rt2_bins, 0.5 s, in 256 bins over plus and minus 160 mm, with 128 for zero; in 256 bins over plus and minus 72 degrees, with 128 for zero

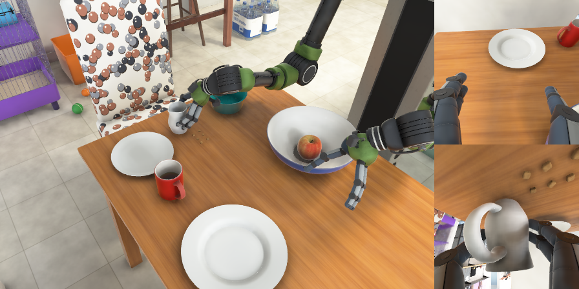R 669 -327 56, 63 -22 -74, 32 95 0, 62, tips 0 -40 145, 12 42 146, -12 38 146. L 561 214 151, 74 -1 -67, -10 -99 -9, 126, tips 0 75 145, 12 -74 147, -12 -74 147. Camera 1133 496 840, -43 -57 -70, -80 60 1

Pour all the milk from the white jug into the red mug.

0 137 138 170 128 133 143 159 128 128 128 128 128 128 128 128 128 128 128 128 128 128 128 0 128 128 128 128 128 128 128 128 128
